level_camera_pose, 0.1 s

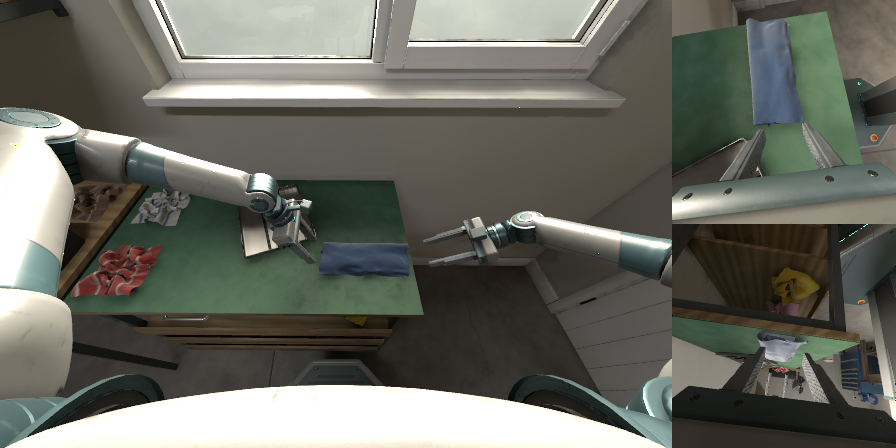R 302 624 368, -85 53 0, -1 0 -100, 68. L -77 600 365, 36 93 0, 0 0 -100, 68. Base. Head 0 52. Camera 689, 0 79 61, 100 0 0
R575656342415553500499500400068 L481650341536593500500500400068 B500500500 E500500

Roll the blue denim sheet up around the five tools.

R575653339428569500499500400060 L483649339529596500500500400061 E501500
